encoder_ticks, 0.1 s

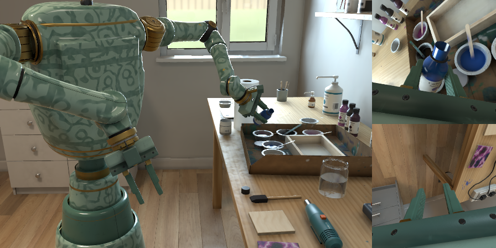R joints 98 40 -117 111 -145 63 -79, 520 -157 163, 47 12 -88, 42 84 34, 35. L joints 63 94 -100 117 36 -81 -94, 341 605 142, 37 67 -64, 17 -73 -67, 40. Torso joints 353. Camera 1085 -611 566, -67 68 -31, 71 70 -1
3164,2501,719,3306,394,2761,1154,35,2761,3112,911,3384,2455,1131,973,40,353

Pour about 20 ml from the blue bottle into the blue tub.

3164,2501,719,3306,393,2760,1154,35,2761,3112,912,3385,2456,1130,973,33,353
